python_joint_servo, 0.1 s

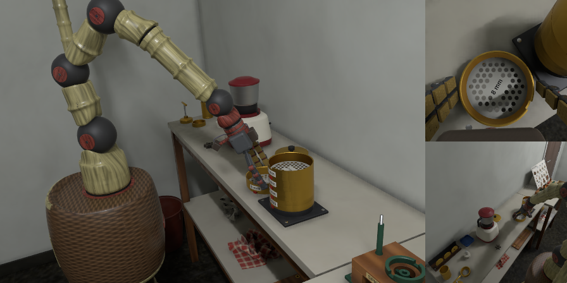R joints 25 -11 47 101 13 18 -20, 543 -216 28, 41 -12 -90, -28 -96 -1, 132. Torso joints 98. Base. Camera 262 -1224 574, 12 92 -36, 98 -17 -10
arm.servo_j([0.435, -0.195, 0.826, 1.757, 0.227, 0.317, -0.349])
arm.gripper.move(0.132)
torso.move(0.098)
base.move(0.000, 0.000, 0.000)

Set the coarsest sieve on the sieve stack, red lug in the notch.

arm.servo_j([0.435, -0.190, 0.833, 1.754, 0.235, 0.306, -0.356])
